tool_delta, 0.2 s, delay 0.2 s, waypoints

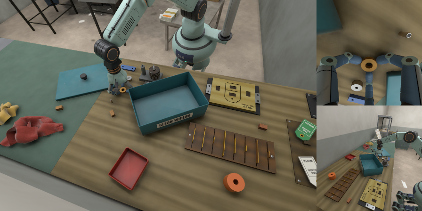R -224 619 499, 0 100 0, -93 0 38, 39, tips 0 -28 132, 24 13 132, -23 13 132. Base. Camera 619, -5 84 54, 100 6 0

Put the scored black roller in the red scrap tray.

R500500496500500500507t500497500i503502500m496502500
